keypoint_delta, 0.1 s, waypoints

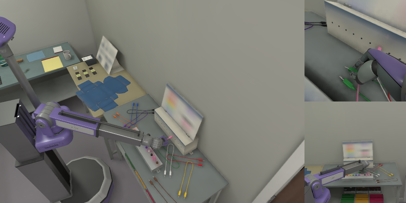R 15 1379 935, -26 94 23, 75 5 66, 0, tips 16 39 121, 16 60 122, 7 35 82, -9 30 74, -17 31 64. Base. Camera 1392, -2 70 71, 100 3 0

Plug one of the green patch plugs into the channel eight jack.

R500495501499500499499500499t503526487i505473489m500498494r500498494l500499495 B500500500
